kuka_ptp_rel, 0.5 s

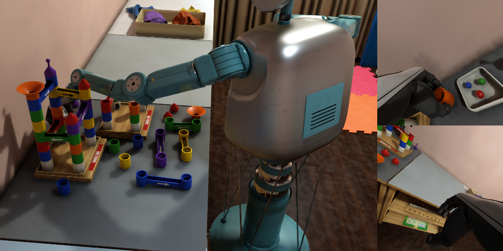R joints 69 73 -69 127 62 -55 28, 460 -251 899, 0 0 -100, 87 50 0, 57, tips 15 11 124, 21 82 126, 4 83 126. L joints 60 40 -27 36 15 -61 58, 588 621 774, 0 -1 -100, -39 -92 1, 33, tips 15 -21 125, 21 -70 126, 4 -69 125. Torso joints 256. Base. Camera -737 957 1663, 67 -48 -57, -56 -83 4

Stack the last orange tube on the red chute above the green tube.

R: GRIP(57.2)
L: PTP_REL {A1 -0.62, A2 1.46, A3 0.60, A4 4.23, A5 0.58, A6 -3.30, A7 -0.11}
L: GRIP(16.8)
L: SET_thumb({thumb_x 1.0, thumb_y -9.4, thumb_z -0.6})
L: SET_index({index_x 0.8, index_y 6.9, index_z -1.0})
L: SET_middle({middle_x -0.1, middle_y -0.8, middle_z -0.6})
